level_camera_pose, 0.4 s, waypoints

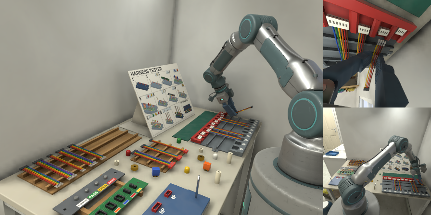R 423 420 1278, 59 81 4, 35 -30 89, 14. Base. Camera 466, 3 31 95, 100 -8 0
R606605570559581504535470589014 B500500500

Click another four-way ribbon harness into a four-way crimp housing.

R604606544549587496541481589007
